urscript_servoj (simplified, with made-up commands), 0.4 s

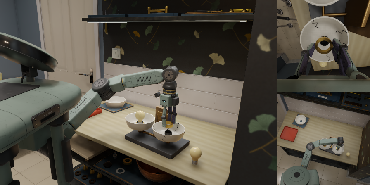R joints 19 121 84 71 62 104 -157, 507 -480 1003, 0 0 -100, 89 -46 0, 52. Torso joints 539. Base. Camera -504 -594 1455, 93 24 -29, 26 -97 1
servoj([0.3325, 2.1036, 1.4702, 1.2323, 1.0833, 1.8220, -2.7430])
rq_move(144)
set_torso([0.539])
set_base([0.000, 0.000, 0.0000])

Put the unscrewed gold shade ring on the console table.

servoj([0.1079, 2.1568, 1.2985, 1.4147, 1.0093, 1.8846, -2.5435])
rq_move(152)
set_base([0.000, 0.000, 0.0001])
